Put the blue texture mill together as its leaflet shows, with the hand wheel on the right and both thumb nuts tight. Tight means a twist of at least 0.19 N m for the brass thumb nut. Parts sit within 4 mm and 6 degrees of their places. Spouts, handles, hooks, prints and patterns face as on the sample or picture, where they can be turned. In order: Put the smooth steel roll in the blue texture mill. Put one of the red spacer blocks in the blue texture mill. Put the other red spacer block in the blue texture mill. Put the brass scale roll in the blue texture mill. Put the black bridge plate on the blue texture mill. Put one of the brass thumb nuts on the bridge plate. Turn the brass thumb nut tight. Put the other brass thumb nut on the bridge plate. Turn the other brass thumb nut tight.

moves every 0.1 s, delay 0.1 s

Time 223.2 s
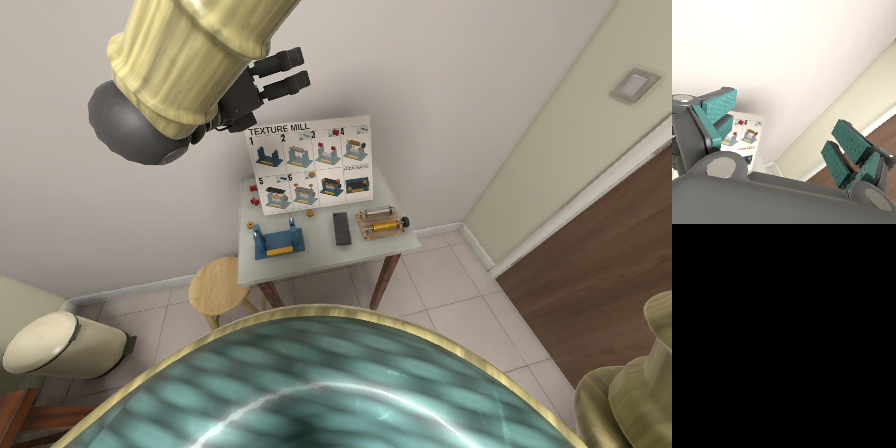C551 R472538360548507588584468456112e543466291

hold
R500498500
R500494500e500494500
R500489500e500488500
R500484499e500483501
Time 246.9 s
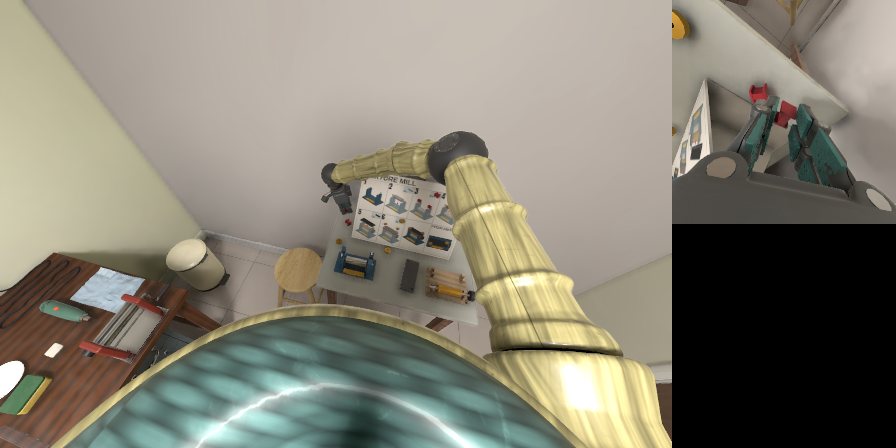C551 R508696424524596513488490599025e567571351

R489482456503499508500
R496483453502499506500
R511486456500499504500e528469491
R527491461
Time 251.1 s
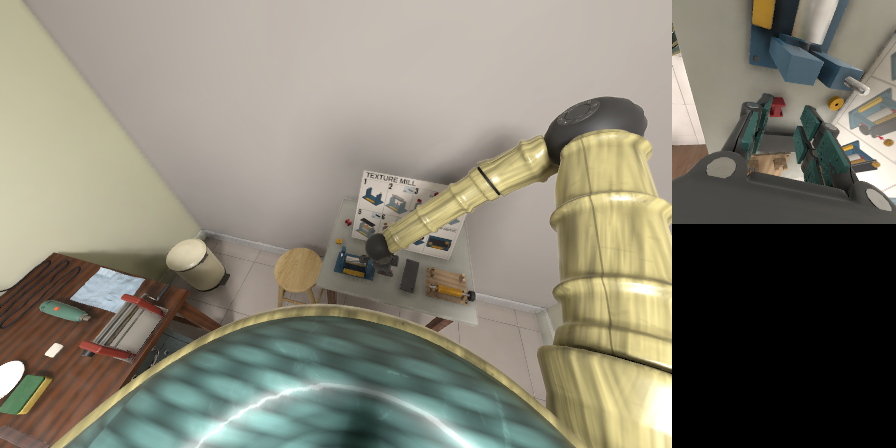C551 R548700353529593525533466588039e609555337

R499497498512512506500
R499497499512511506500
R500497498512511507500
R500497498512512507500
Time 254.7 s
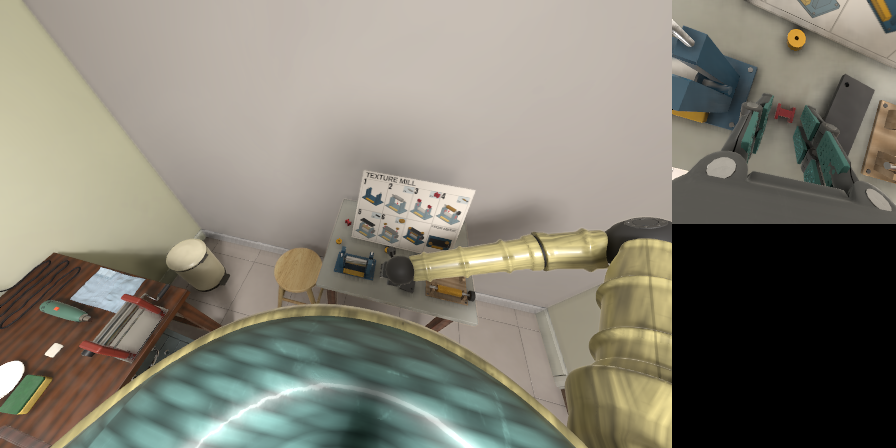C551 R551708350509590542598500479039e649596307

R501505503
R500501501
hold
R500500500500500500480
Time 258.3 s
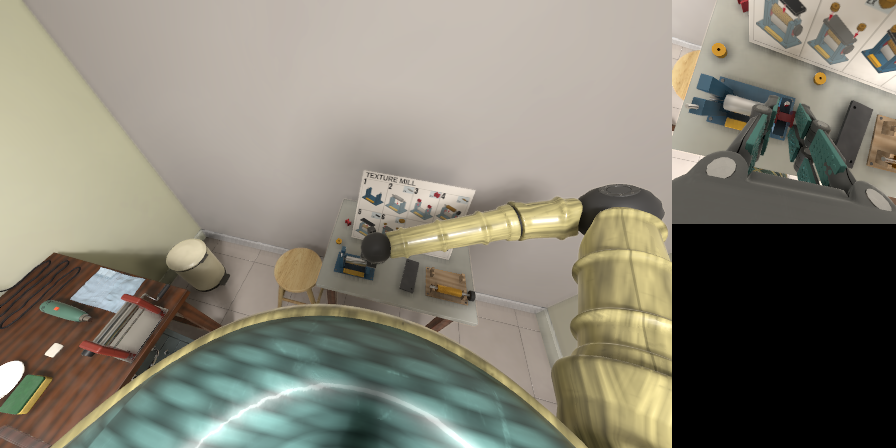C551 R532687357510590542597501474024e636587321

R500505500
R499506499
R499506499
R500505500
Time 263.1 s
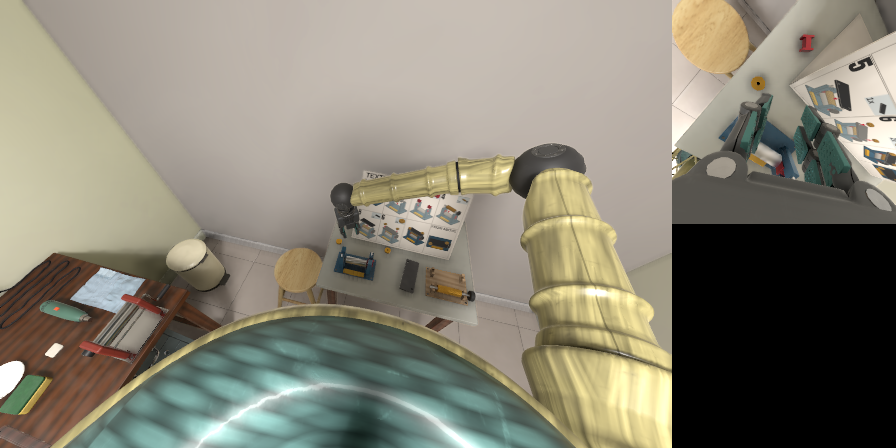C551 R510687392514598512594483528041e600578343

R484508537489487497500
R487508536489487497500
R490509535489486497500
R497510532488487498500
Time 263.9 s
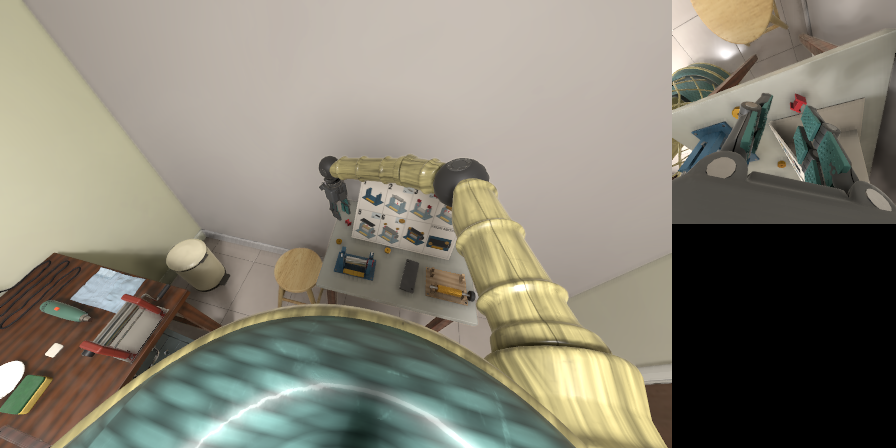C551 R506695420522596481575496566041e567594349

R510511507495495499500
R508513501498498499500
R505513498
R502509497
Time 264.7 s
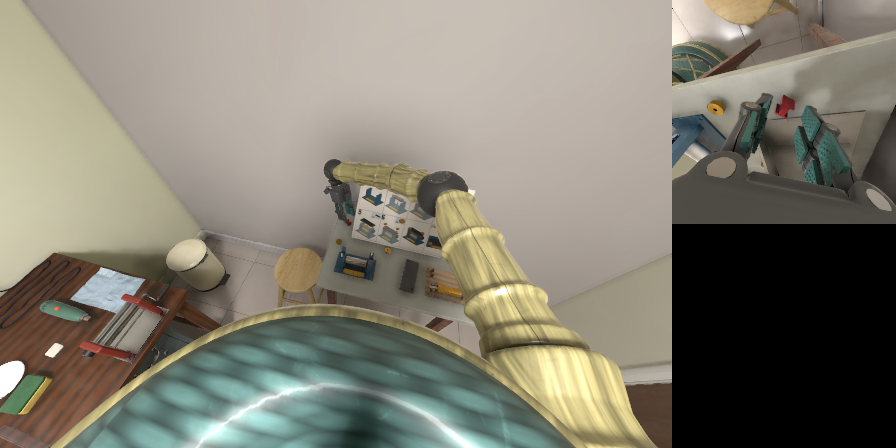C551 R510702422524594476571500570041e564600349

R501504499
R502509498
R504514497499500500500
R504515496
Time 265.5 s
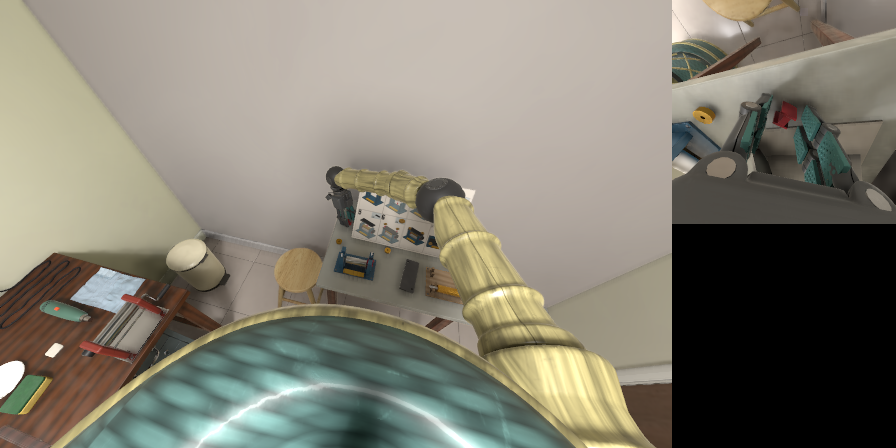C551 R512711420524594475571501570041e565605348

R500499500500500500476
hold
hold
hold
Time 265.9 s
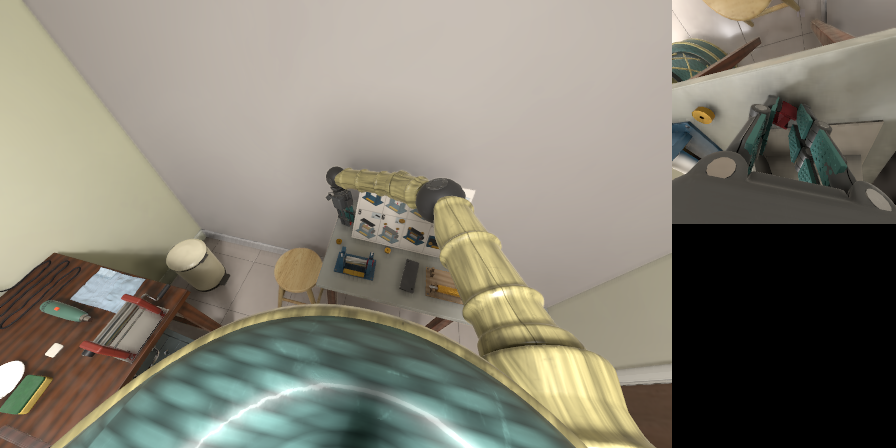C551 R512710420524594475571501570025e565605348

hold
hold
R500493500
R499486500
R497482503503498502500
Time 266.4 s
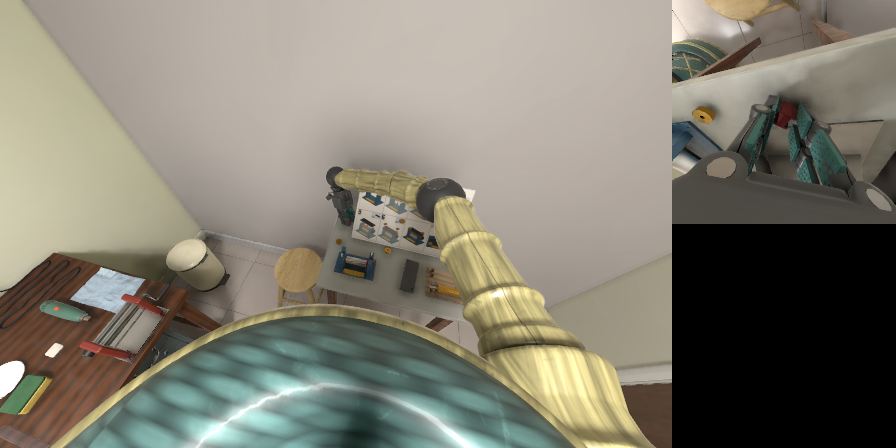C551 R512708420524594475571500570025e566602348

R494483505506497504500
R489480505509494507500
R483478501511491508500
R481476492511488508500
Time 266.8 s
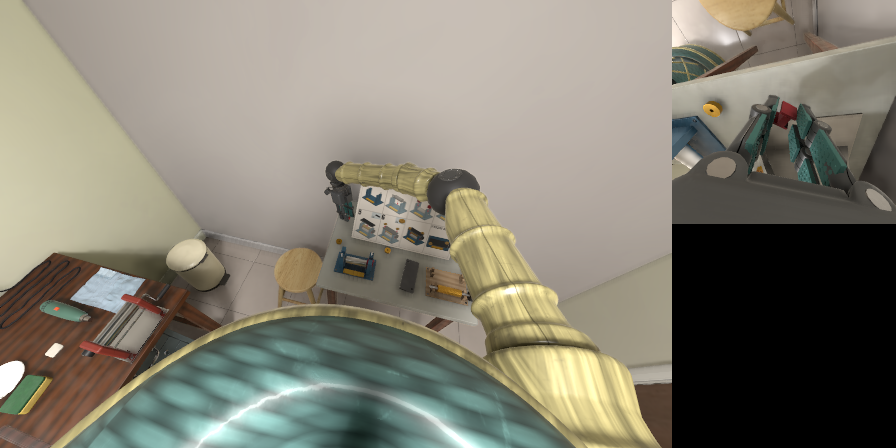C551 R509700422519597487566497575025e574594348

R481478480510486506500e530478497
R490482470507485503500
R502487465504485501500
R520491463501486499500
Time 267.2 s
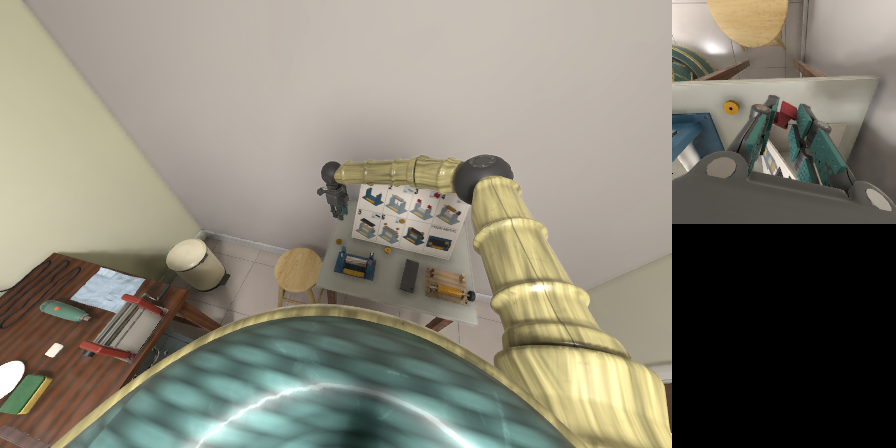C551 R503692413513599504549490587025e588584347

R535495463499487497500
R544499465498488496500
R547501468497489495500
R547503469496490494500e536491485
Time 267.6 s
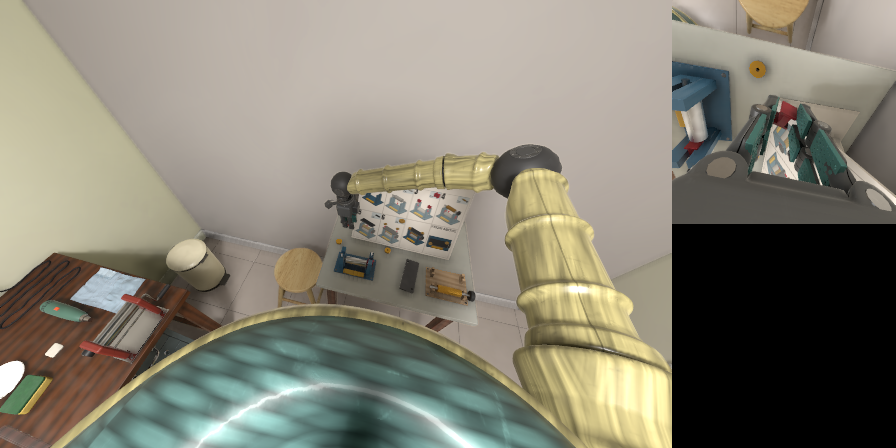C551 R517690397516598508530488594025e604576341

R547504470496491494500
R546507467495491494500
R543508465495492494500
R538511461495492493500
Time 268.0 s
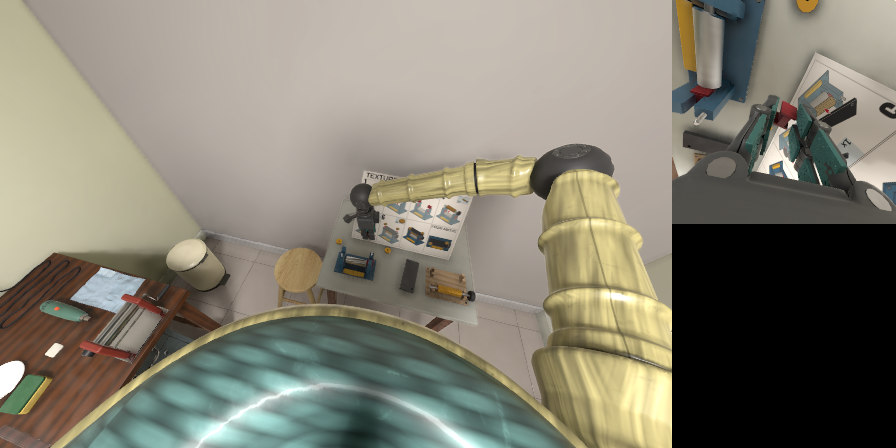C551 R537692383522597505515491598025e618573334

R532514457495492493500
R523518453495493494500e511504493
R516520453495494494500e509508495
R510522460496496495500
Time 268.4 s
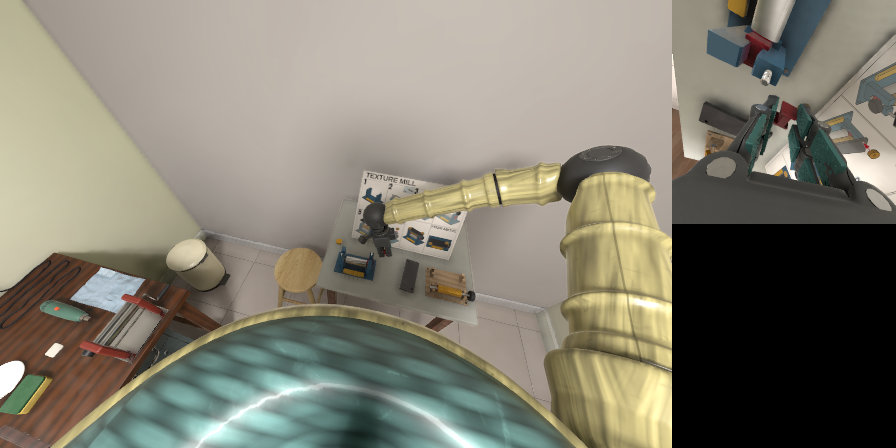C551 R549698364530595502504496600025e624573330

R506522469497497496500
R502519482
R500515494
R500512499499500500500
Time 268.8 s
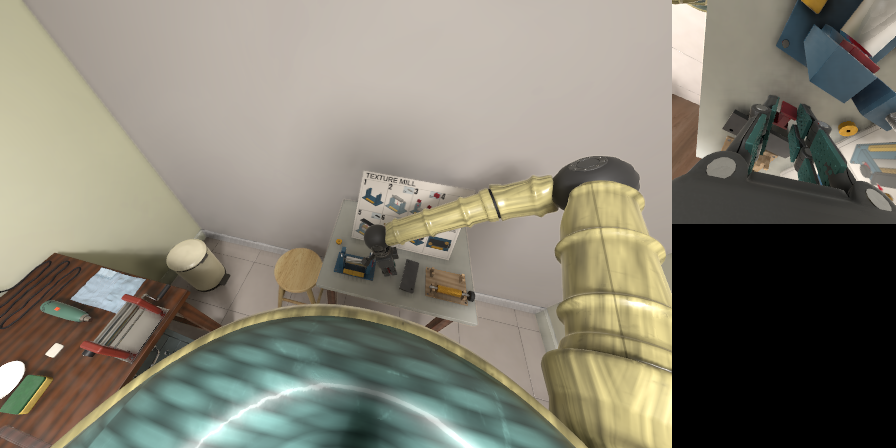C551 R551707353535594501500499600025e623579331

R500510500
R500506500
hold
hold
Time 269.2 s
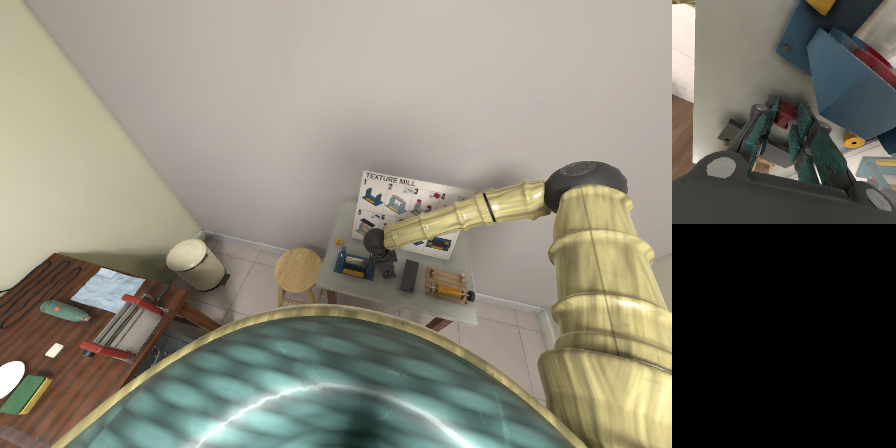C551 R551711353535594500499500600025e622580331

R500500500500500500511
hold
hold
hold
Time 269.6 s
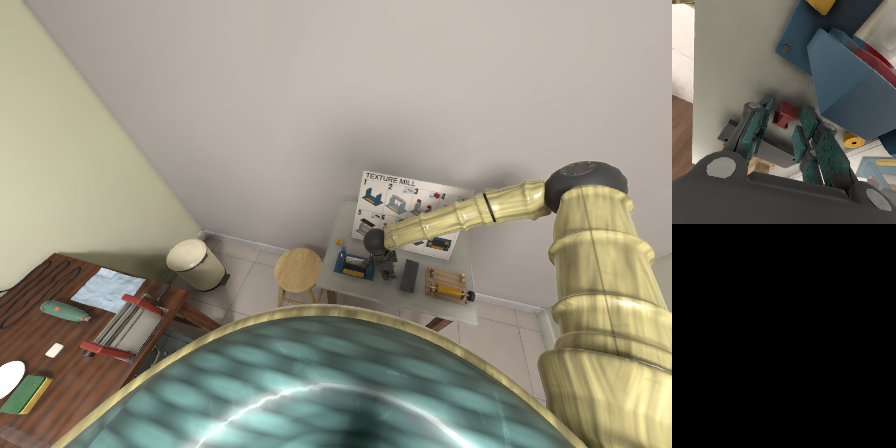C551 R551711353534594500499500600036e622580331

hold
hold
R497494500
R495488500
R494485500
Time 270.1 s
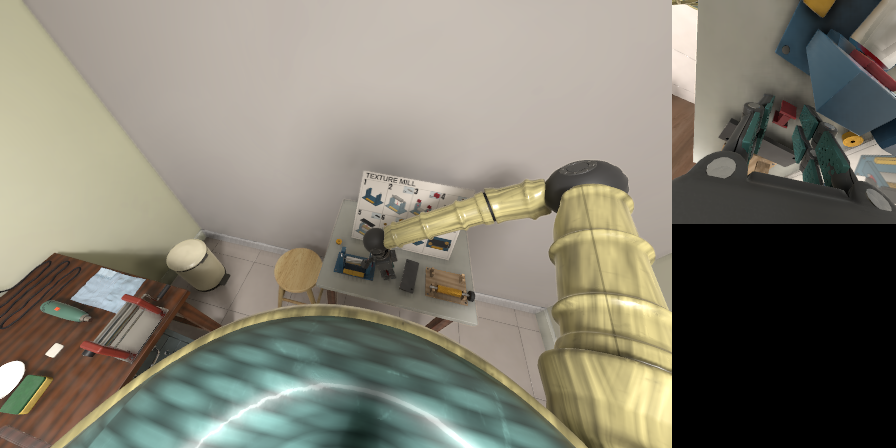C551 R550708353535594500499500600036e622579331

R494486500502502500503
R496490500505505501500e505497497
R498494500508508502500e509502494
R499496499510510502500
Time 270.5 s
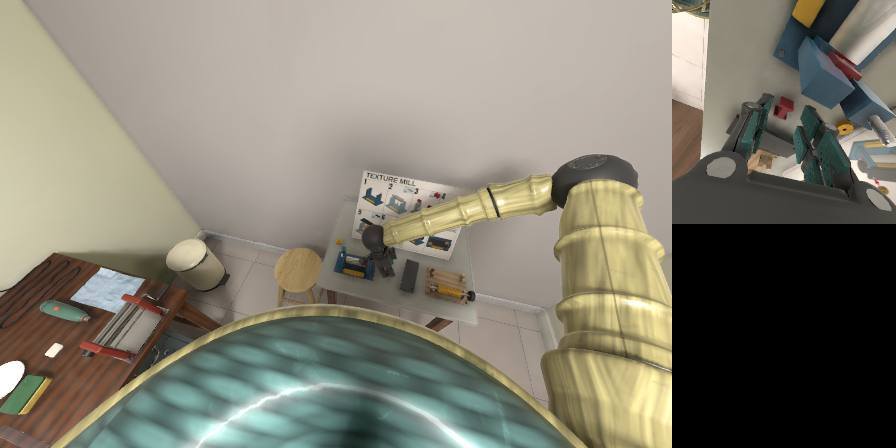C551 R549703353533594504506493600039e624576330

R499496500512511503500
R498497500514512503500
R499497500514512504500
R499497499513511504500
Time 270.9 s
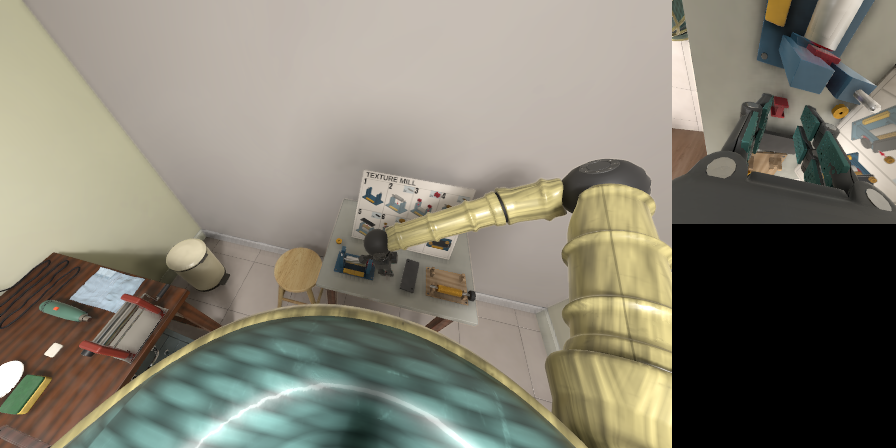C551 R548701353530594517524475594039e628578328

R500497499513511504500
R499497499514511505500
R499497499513511506500
R500497498512512507500e515515487
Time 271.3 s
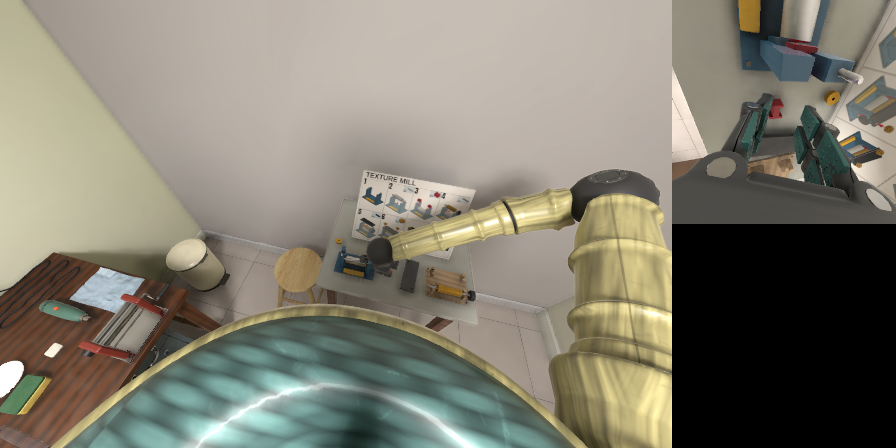C551 R548700353528591531542460581039e633582324

R500497498512512507500
R500497498512512507500
R499497498511512507500
R499497498511512508500
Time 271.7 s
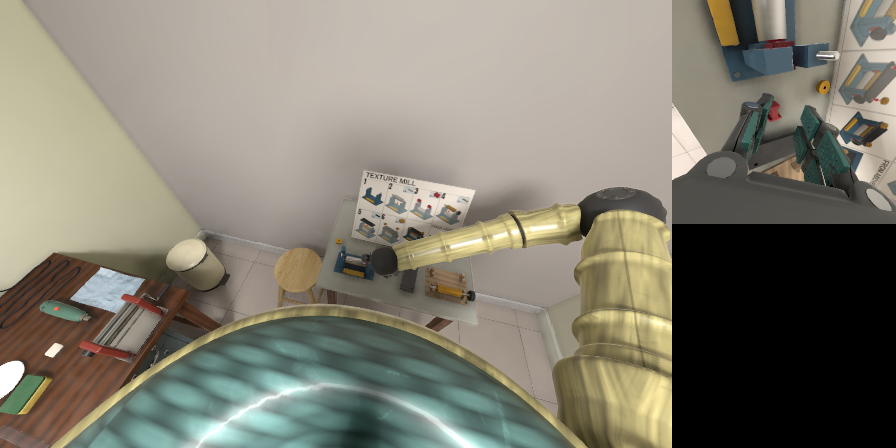C551 R548699352524588541561453564039e639589318

R500498497510513509500
R501497497508513510500
R501497497507513510500
R500498497506514510500
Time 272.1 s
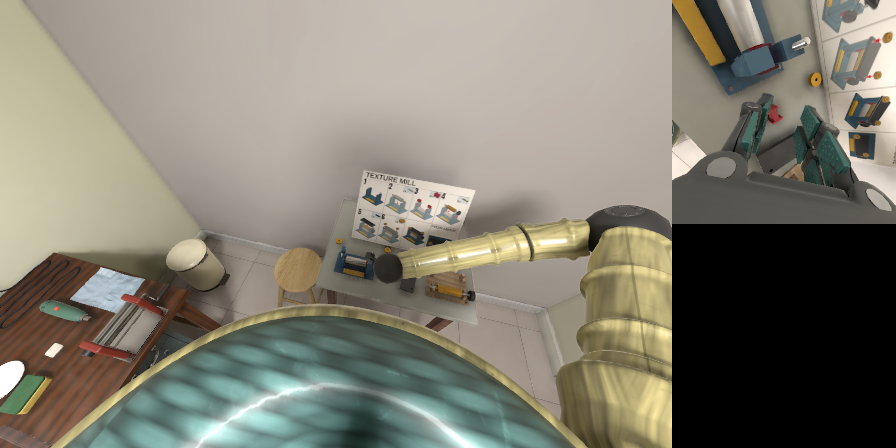C551 R548697351521585548578456544039e644595312

R500498496505514510500e512518483
R501498496504514510500
R501499496503514511500
R501499496502514511500
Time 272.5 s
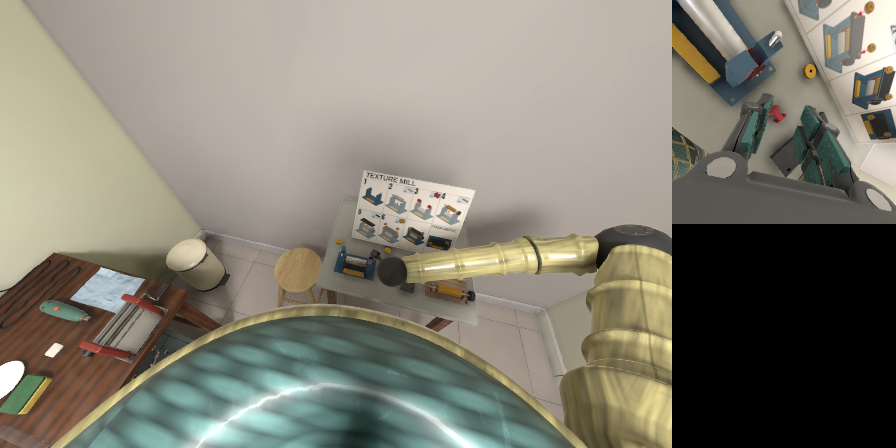C551 R549697349518586549592468523039e649602305

R501499496501515510500
R501499496500515510500
R501499496499515510500
R501499496499515510500
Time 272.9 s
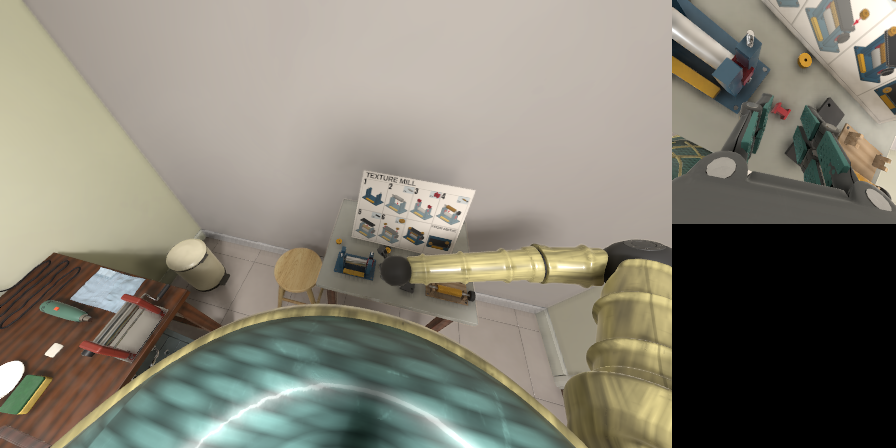C551 R550696348515588545598483501039e653606299

R501500496499515510500
R502501496500514509500
R501503497500513508500
R501504499500510506500
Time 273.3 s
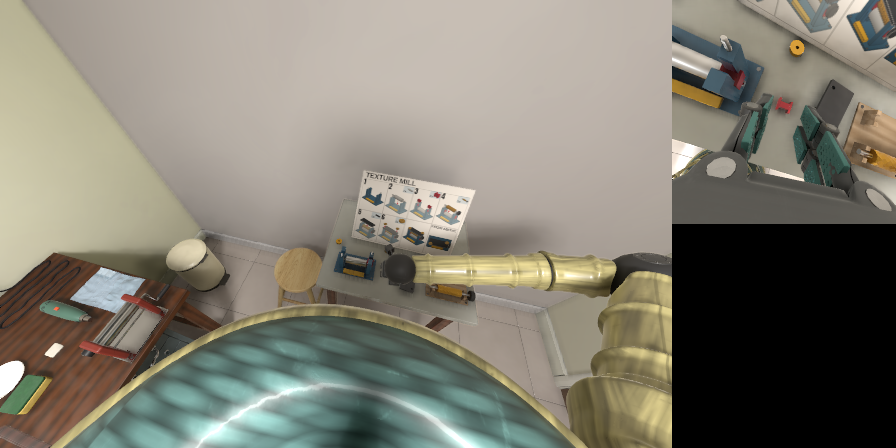C551 R550697346512590542598496480039e655610294

R501506501500506504500
R502510504501503502500
R501512506
R500509504
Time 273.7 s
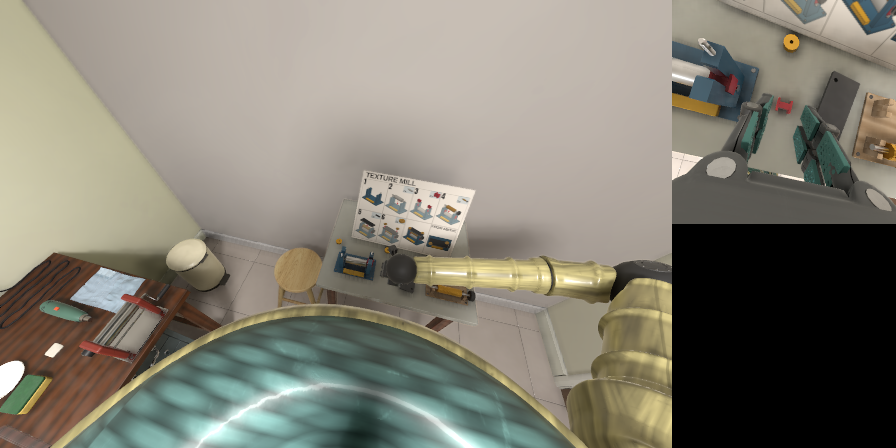C551 R551701348511590542597500474039e656612293

R500504501
hold
hold
hold
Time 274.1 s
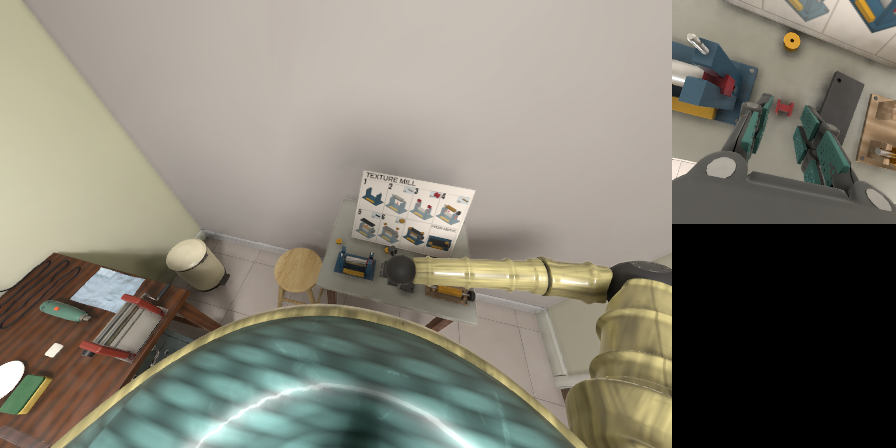C551 R551702348511590542597500474039e655613293

hold
R500504502500499500500e500504498
R501508503
R502512505500499500500
R502514507500499500500
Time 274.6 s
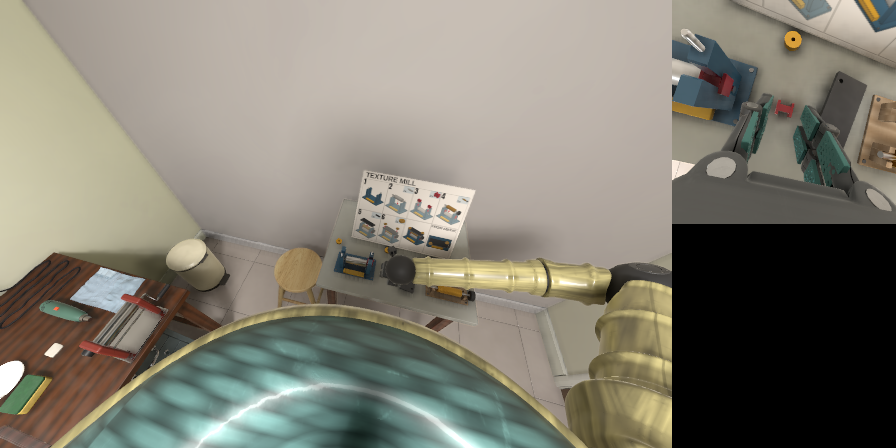C551 R552704349510590542597500475039e655614292

R501513506
R501510504
R500505502
hold
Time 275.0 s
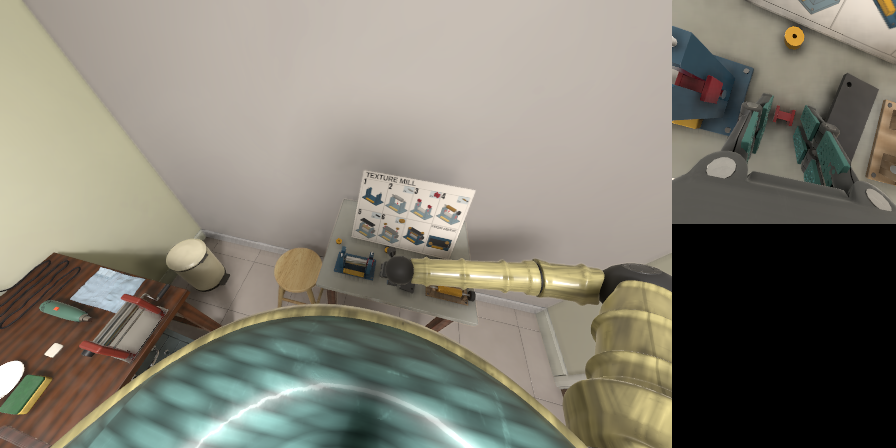C551 R552709351510590542597500476039e654616293

hold
R500500500500500500480
hold
hold
hold
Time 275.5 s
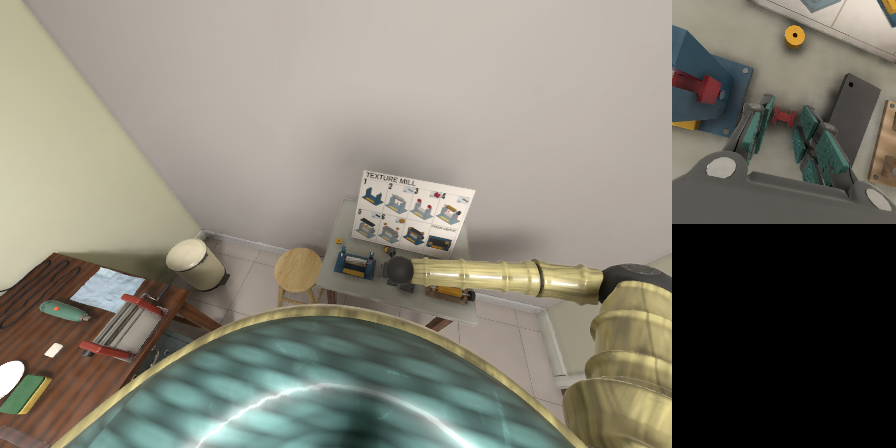C551 R552710351510590542597500476024e654616292

hold
hold
R500500500500500500495
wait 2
R499493500
R499485500
R497473501
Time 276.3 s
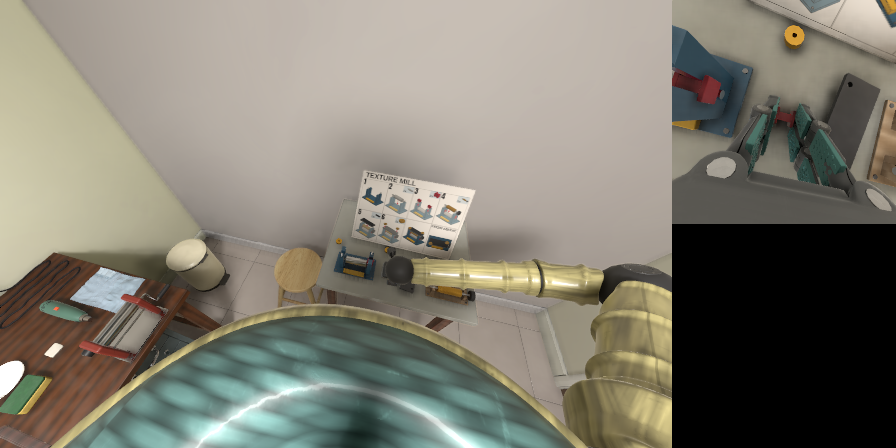C551 R552708351510590542597500476024e655614292

R492463502
R483458505e495485514
R475457507e488488521
R468460509
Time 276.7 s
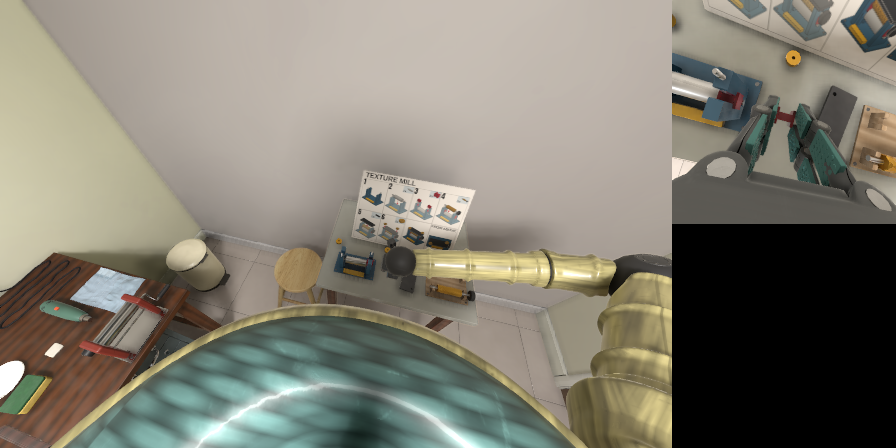C551 R547692353510590542597501476024e653608298

R462464511
R457470512500501500500
R455475512
R453482513e459502536
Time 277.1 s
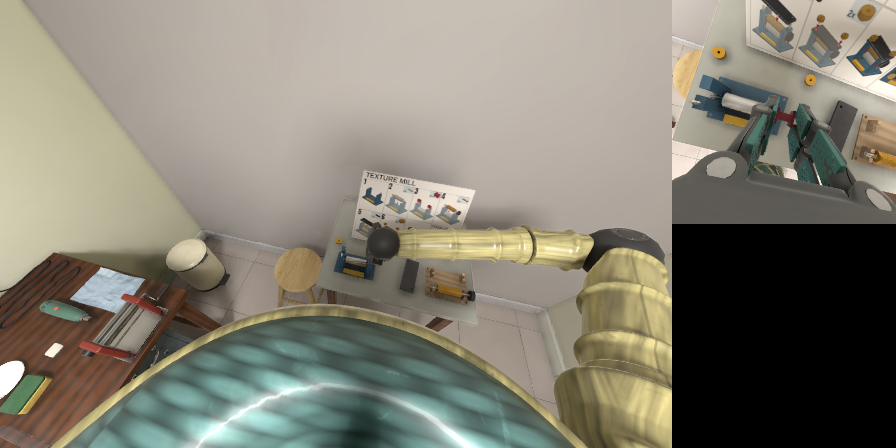C551 R531677357510590541597501475024e640604314

R452488513e456505534
R454499512e456508530
R459509511e460512523
R472519507
